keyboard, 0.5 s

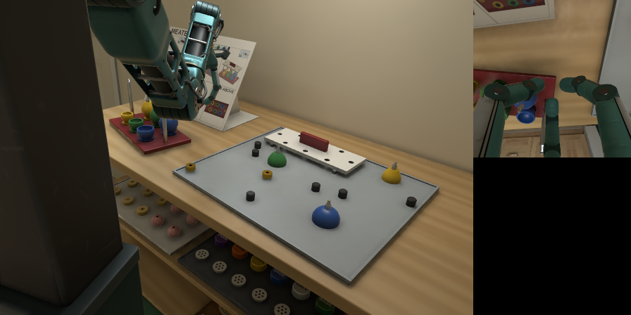R -95 338 998, -3 100 -2, 22 -1 -98, 24, tips 0 -20 152, 18 10 152, -18 10 153. Base. Camera 468, 2 47 88, 100 -3 0

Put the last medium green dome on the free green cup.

> d94 f8 s67 i1 e8 l1
